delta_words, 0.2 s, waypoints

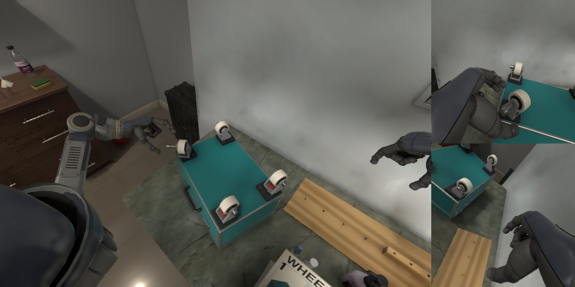R 426 378 256, 0 100 0, -58 0 81, 48, tips 15 4 124, 15 90 125, 6 44 74, -10 40 66, -21 39 59. L -174 468 445, 74 62 -26, -47 21 -86, 72, tips 15 -3 125, 24 -90 126, 6 -90 125, -10 -41 66, -22 -39 60. Base. Camera 739, 0 74 68, 100 0 0

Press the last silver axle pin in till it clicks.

R right 0 tipaway 0 close 1t500500500i500500500m500500500r500500501l500500500 L right 3 up 3 near 3 tipaway 11 cw 6 tipleft 8 close 1t500500500i500500500m500500500r500500499l500500500 B500500500
